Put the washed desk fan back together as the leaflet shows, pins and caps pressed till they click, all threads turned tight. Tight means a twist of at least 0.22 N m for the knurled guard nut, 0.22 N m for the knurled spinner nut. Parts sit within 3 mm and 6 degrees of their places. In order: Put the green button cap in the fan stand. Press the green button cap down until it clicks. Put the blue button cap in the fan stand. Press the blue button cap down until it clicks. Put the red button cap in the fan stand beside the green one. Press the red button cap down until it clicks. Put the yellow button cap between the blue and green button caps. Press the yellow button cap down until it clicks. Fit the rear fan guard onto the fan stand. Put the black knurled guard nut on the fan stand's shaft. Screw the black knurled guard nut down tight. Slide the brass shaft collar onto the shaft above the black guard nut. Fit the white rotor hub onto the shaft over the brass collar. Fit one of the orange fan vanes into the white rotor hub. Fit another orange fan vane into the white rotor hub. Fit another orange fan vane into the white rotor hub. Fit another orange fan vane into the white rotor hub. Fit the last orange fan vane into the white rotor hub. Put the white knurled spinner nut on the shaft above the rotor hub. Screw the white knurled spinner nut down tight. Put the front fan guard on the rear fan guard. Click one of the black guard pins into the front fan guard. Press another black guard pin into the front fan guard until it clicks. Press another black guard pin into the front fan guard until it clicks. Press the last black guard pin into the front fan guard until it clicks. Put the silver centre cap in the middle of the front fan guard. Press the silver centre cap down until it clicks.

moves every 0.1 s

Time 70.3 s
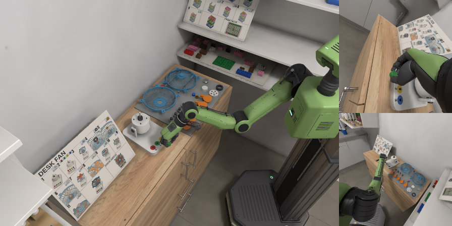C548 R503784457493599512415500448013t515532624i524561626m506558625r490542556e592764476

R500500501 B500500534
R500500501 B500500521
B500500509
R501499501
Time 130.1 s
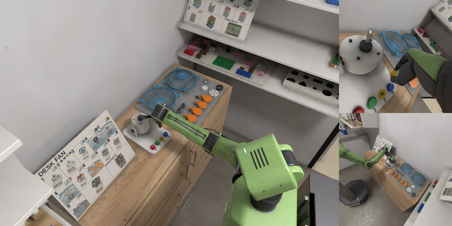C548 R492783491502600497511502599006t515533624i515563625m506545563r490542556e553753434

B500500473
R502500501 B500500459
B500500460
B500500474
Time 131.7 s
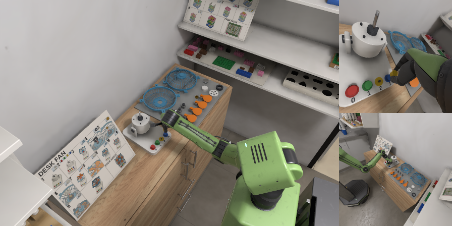C548 R497788483501600499485501599006t515533624i515563625m506545563r490542556e564760428

R481513475501484501500
R489513486501490501500
R496512494
R499508499500499501500
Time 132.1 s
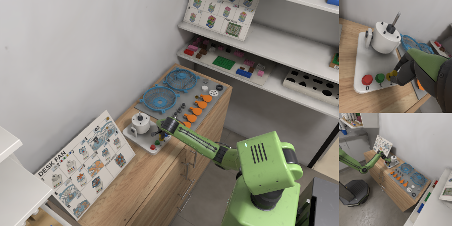C548 R493792478500600500473500596006t515533624i515563625m506545563r490542556e565764424

hold
hold
hold
R500502499500499500500
R500505499
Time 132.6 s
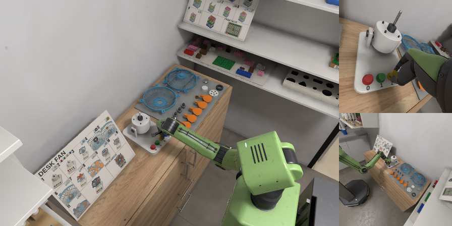C548 R493794478500600500472500596006t515533624i515563625m506545563r490542556e565764423

R501507499
R500506499500499500500
R500506500
R500505500500499500500
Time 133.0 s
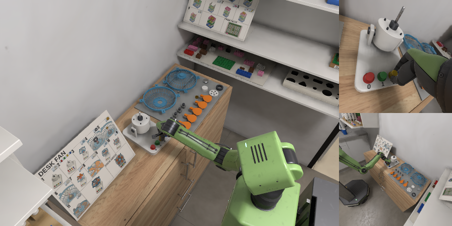C548 R493796478500600500471500596006t515533624i515563625m506545563r490542556e566765422

R500504500
hold
hold
hold
Rt501506499i501494499
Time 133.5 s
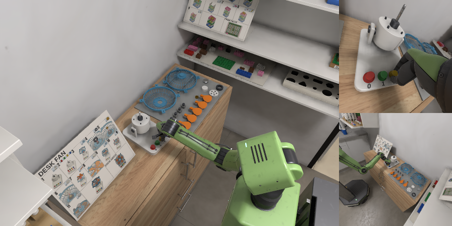C548 R493797478500600500471500596006t515533624i515563625m506545563r490542556e566765422

Rt501500500i500499500
Rt500499500i500501500
Rt500497500i500502500
Rt500497500i500503500
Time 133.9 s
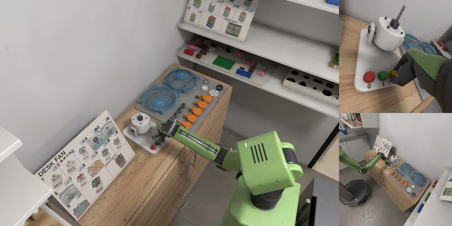C548 R493797478500600500470500596010t514530624i515566625m506545563r490542556e566765422

hold
Rt500497500i500501500m500499503r500499503
Rm500499507r500499505
Rt501498500m500499509r500498506
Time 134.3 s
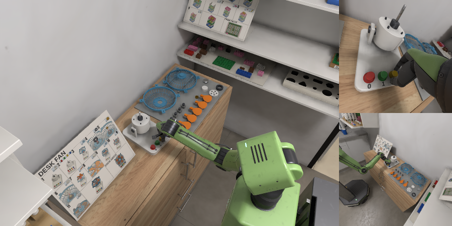C548 R493797478500600500470500596013t514527624i515568625m506544566r490541559e566765422

Rr500499506
Rm500500505r500499505
Rt500499500m500500502
R500496500m500500502
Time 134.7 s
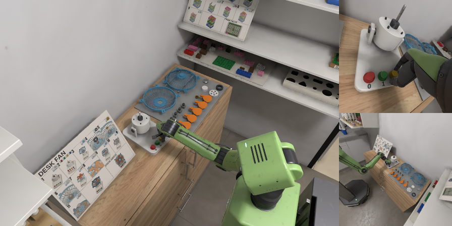C548 R493797478500600500471500596014t515526624i515568625m506543573r490540565e566765422

R500491499500501500500
R500488498
R501490495500501500500
R502494492500500500500
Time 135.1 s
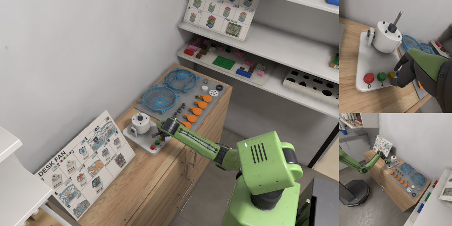C548 R493793477500600500472500596014t515526624i515568625m506543574r490540565e566765423

R504497489500499500500
R504500489
R502502493500499500500
R500504497
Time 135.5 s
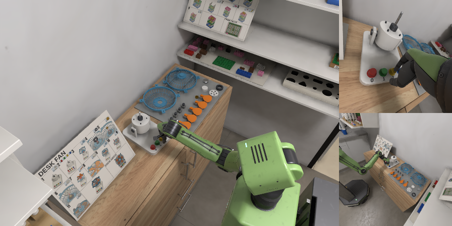C548 R495793473500600500470500595014t515526624i515568625m506543574r490540565e568766421

R499504499500499500500
R500505499
R500507499500499499500i500501500
R500510499499499499500
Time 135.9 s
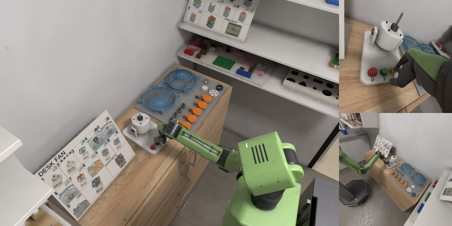C548 R495793473499600501469499595014t515526624i515568625m506543574r490540565e568766421

R500512499499499499500
R501514499
R501516499
R501517499498499498500i500501501
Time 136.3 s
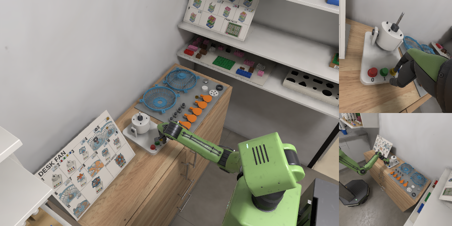C548 R495794473498600502468497595014t515526624i515567624m506543574r490540565e569766421

hold
Ri500502502
hold
Ri500503502
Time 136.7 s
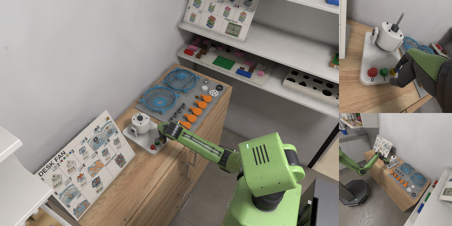C548 R495793473498600503467496594014t515526624i515566625m506543574r490540565e570766421

R501518498
R501520498
Ri500503501
hold
Ri501504501
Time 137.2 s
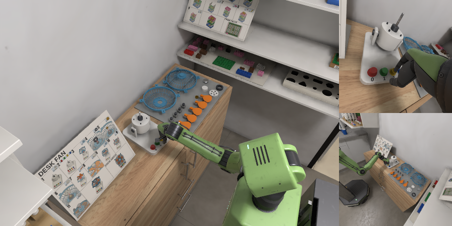C548 R495794473497600503467496594014t515526624i515567625m506543574r490540565e570767421

R500520499
hold
R500517498i500504502
R500512498496502497500
R499507498i500504502
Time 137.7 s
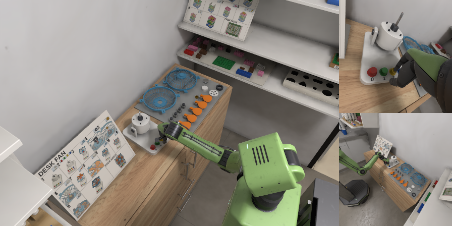C548 R495793473498600503468497595014t515526624i515567626m506543574r490540565e570766421

R499502499497502497500
R499497498498502498500i500504501
R499491498498502499500
R501486497499503500500i500500499
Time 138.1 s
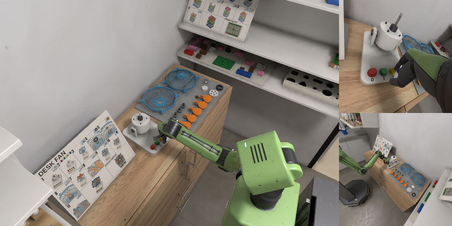C548 R495791472500600500471500596016t515526624i515571627m506543574r490540565e568766421

R504485495i500497499
R504489495500502500500
hold
hold
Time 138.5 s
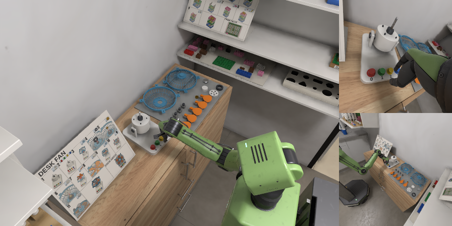C548 R496787471500600500473500596015t515526624i515568626m506543574r490540565e568765422

hold
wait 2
Rt500496501i500505501m499500504
Rt500485502i500518501m499502520
Rt500472501i503528500m498522542
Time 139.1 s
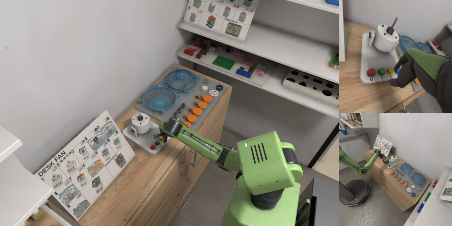C548 R496787471500600500473500596023t515521625i515575627m506542581r490540565e568765422

Rt500468498i507530498m498555545
Rt500476497i506520497m500555529
Ri505510498m502541508
Rm502518500
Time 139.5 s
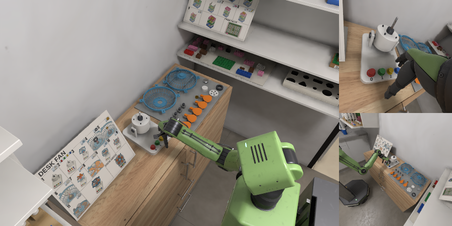C548 R496787471500600500473500596096t515489623i522605624m505599626r490540565e568765422

hold
R500500501t500503501i501496501m501495500
R498500507t500512502i501488501m500489500
R496500515501501500500t500516501i500489500m500489499
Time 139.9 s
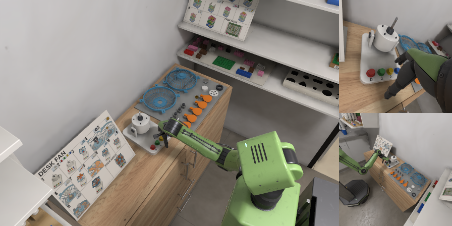C548 R496787472500600500473500596092t515492624i524599626m506600626r490540565e568765423

R494500529501503499500i500493499m500489500
R492500543501505499500t500508499i500492499m500488500
R494500554501506499500t500512500i500489500m500488500
R497499561501507500500t500513500i500488500m500488500
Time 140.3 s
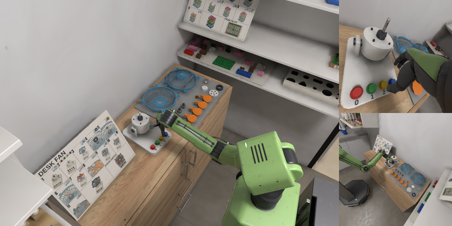C548 R493788489501600501479499598063t515508624i524586625m506585625r490540565e560759429

R503497563501508500500t500505500i500494500m500495500
R508495562501508500500t500503500i500495500m500495500
R513495557500508501500t500499500i500499500m500499500
R515496549500507501500t500504500i500497500m500497500
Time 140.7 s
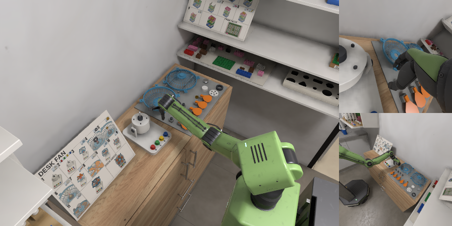C548 R495786514501600500491500600048t515515624i524578625m506578625r490540565e551746438

R514497535500506501500t500502500m500499500
R511498521500504501500t500503500i500498500m500498500
R506499510t500508499i500495499m500496499r500501498
R503499503t500501500i500499500m501500500r500500501
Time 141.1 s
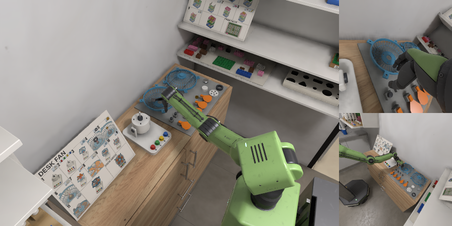C548 R500786525500600499496501600042t515519624i524576625m506575625r490540565e548738443

R501499500i500501500m500501500r500500501
Rt500496500
Rt500498500i500501500
hold
R497501500500499500500
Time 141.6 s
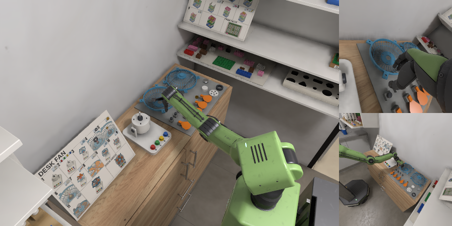C548 R500785525500600500496500600044t515518624i524576625m506576625r490540566e548738443

R492504502500495500500
R490508502500493499500
R491512501500493499500
R494515500500495500500
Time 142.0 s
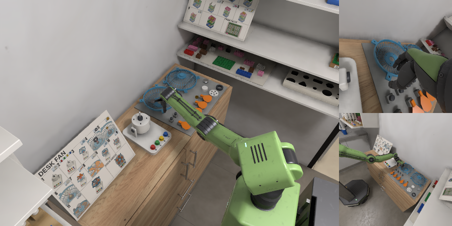C548 R497789525501600500488500599044t515517624i524576625m506576625r490540566e545735443

R497516500500497500500
R499514500501498500500
R500512500501498500500
R500509500
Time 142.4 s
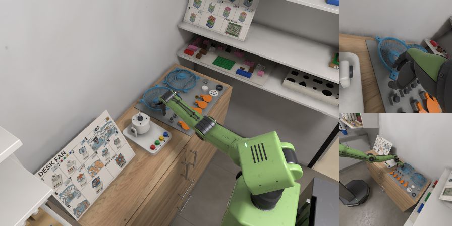C548 R496795525501600500484500599044t515517624i524576625m506576625r490540566e543735442

R500503500500499500500
hold
hold
hold
hold
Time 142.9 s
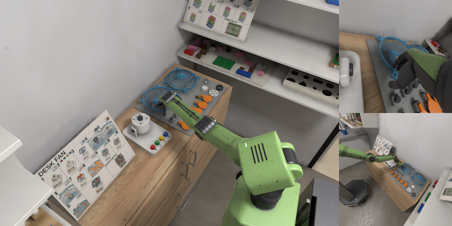C548 R496796525501600500483500599044t515517624i524576625m506576625r490540566e543735442

R501500501
hold
hold
hold
Rt500505500i500495500m500495500
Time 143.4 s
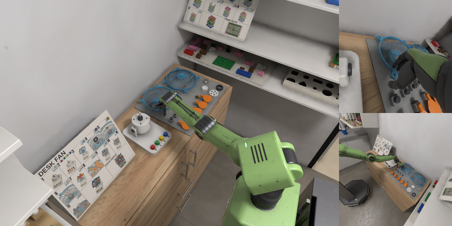C548 R496796526501600500483500599044t515518624i524576625m506576625r490540566e543734442

hold
Rt500505500i500495500m500495500
Rt500504500i500495500m500495500
Rt500504500i500495500m500495500
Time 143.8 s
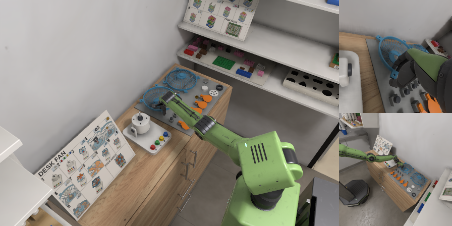C548 R496796526501600500483500599032t515523624i524570625m506570625r490540566e543734442

Rt500504500i500495500m500495500
Rt500504500i500495500m500495500
Rt500504500i500495500m500495500
Rt500499500i500495500m501500500
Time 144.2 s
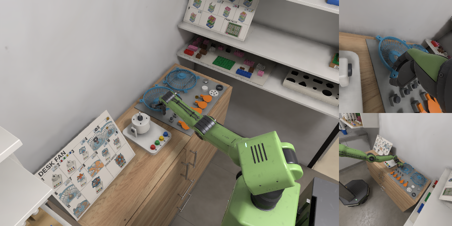C548 R496796526501600500483500599024t515526625i524565626m506565626r490540566e543734442

Rt500506499i500498499m500498499
Rt501515496i499495498m500494497r500500498
Rt502525493i498492497m499490496r500500497
Rt503525492i498490497m499489496
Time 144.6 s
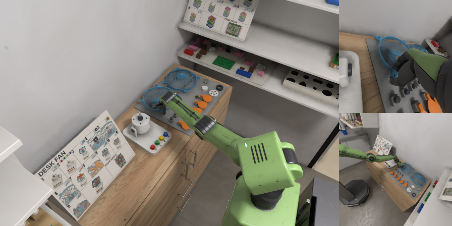C548 R496796526501600500483500599022t515527624i523563625m506565625r490540564e543734442

R500498500i499489497m499487495r500500497
R500496500r500500497
R500494500499501500500t502523492
R499491500r500500497
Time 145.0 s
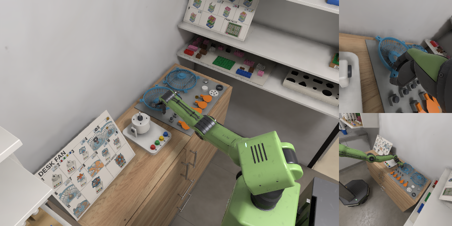C548 R496794526501600500484500599021t515528624i524563625m506565625r490540561e543734442

R498488500500501500500
R498486499500501500500i498488496r500501497
R499486499500501500500
R499486500500501500500
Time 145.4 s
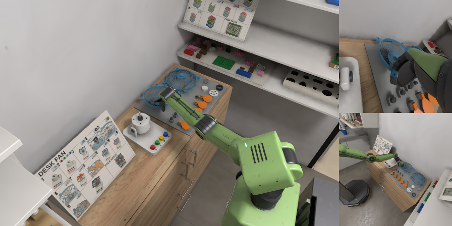C548 R495789526501600500485500599021t515529624i524564626m506565625r490541558e544734443

R499487500500501500500t502522493r500501499
R499490500
hold
Rr499501499
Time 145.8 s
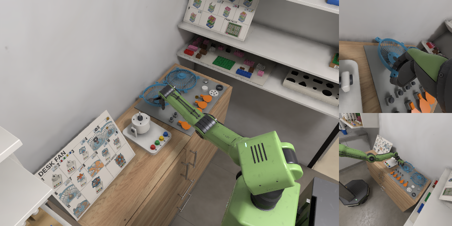C548 R495785526502600500486501599021t515529624i524564626m506565625r490542556e544734443

hold
R500499499501500500500
hold
hold
hold
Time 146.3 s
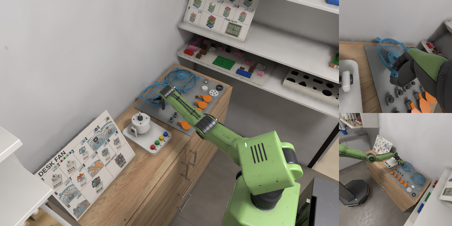C548 R495785526502600500486500599021t515529624i524564626m506565625r489543556e544734443

R503498499500502500500
R506495498500503500500
R512490495500506500500
R517486492500510500500
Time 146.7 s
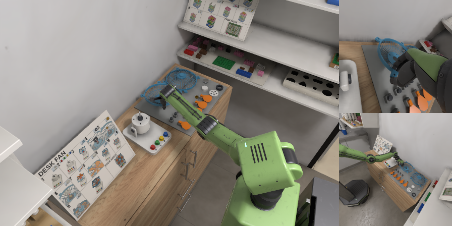C548 R498783525502600500491500600021t515529624i524564626m506565625r489543556e547736443

R522482486501513500500
R525479479501514499500
R526478473501514499500
R526478470502514499500
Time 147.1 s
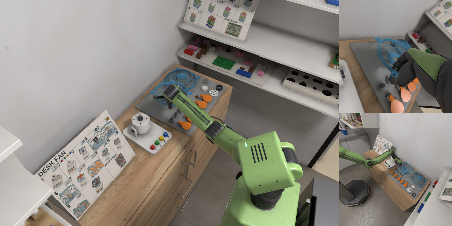C548 R507775517502600501511499599021t515529624i524564626m506565625r489543556e557743442

R524481469502513499500
R523483470502511499500
R519487473502509499500
R515490478502507499500
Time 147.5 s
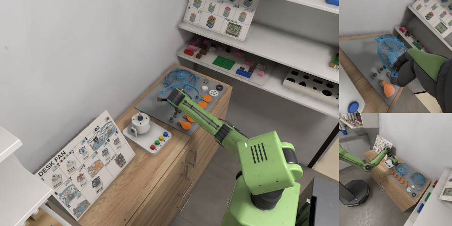C548 R517768504503600504527495596021t515529624i524564626m506565625r489543556e568747442

R510494484501505499500
R506496491
R503498496
hold
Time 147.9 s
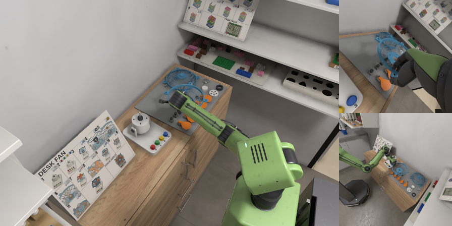C548 R519766500504600505531494595021t515529624i524564626m506565625r489543556e570748441

hold
hold
R501498500
R501494500e500494500
R500488500e501488500
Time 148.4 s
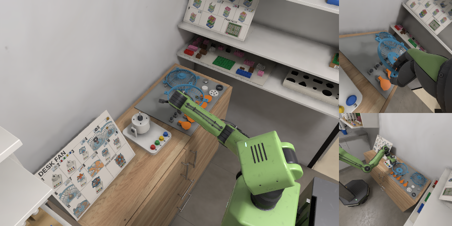C548 R519765500505600505531494595021t515529624i524564626m506565625r489543556e570747441

R500482499e501482500
R501477499e500479500
R501472499e500477502
R501474500e500478501
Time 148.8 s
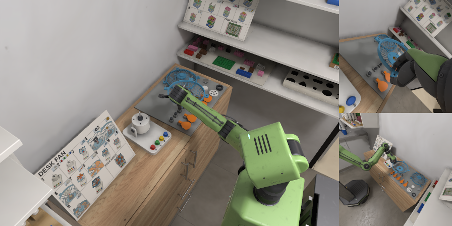C548 R519758500504600505531494595021t515529624i524564626m506565625r489543556e570739442

R501478500e500479500
R501480500e501479500
R501479500e501479500
R501479499e500479500
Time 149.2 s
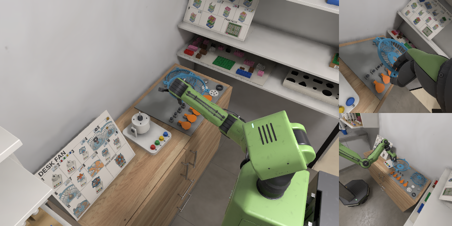C548 R519747500505600505531494595021t515529624i524564626m506565625r489543556e570730442

R501478499e500478500
R500477500e500478500
R500478500e500478500
R501479500e501478500
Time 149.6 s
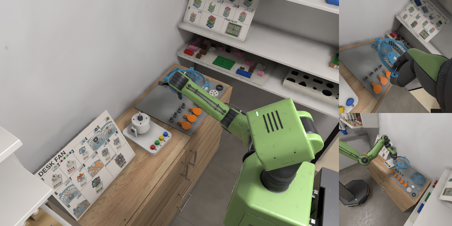C548 R519739500504600505531494595021t515529624i524564626m506565625r489543556e570720442

R501478499t502521493i498487495e501478500
R501478500e501478500
R501476500e500478501
R501478500e500479500
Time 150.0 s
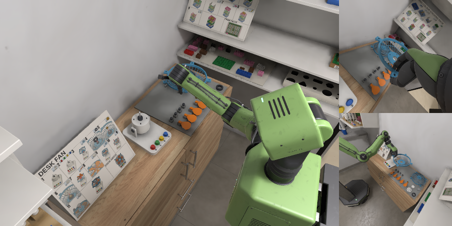C548 R519730500504600505531494595021t515528624i524563625m506565625r489543556e570711442

R500480499e501480500
R501484499e502481499
R501489500e502485499
R501495500
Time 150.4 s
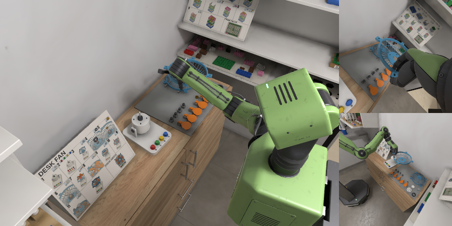C548 R519721500504600505531494595021t515528624i523563625m506565625r489543556e570703441

hold
hold
R500498500
hold
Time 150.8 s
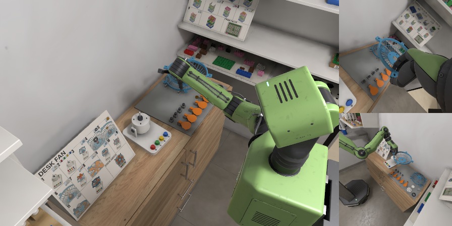C548 R519721500504600505531494595021t515528624i523563625m506565625r489543556e570703441

hold
B500500508
B500500522
B500500539
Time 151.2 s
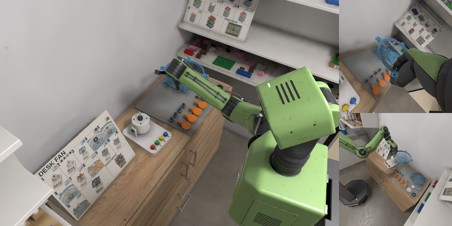C548 R513721498504600505527494596021t515528624i523563625m506565625r489543556e567703441

R498499499 B500500554
R498499498 B500500564
B500500570
B500500573
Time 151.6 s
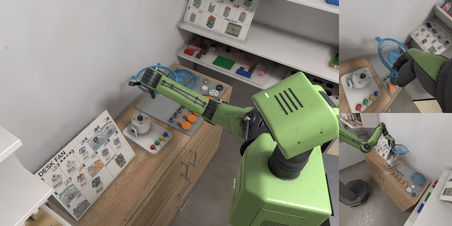C548 R486721485503600505511494599021t515528624i523563625m506565625r489543556e548703438

B500500572
B500500566
B500500556
B500500544
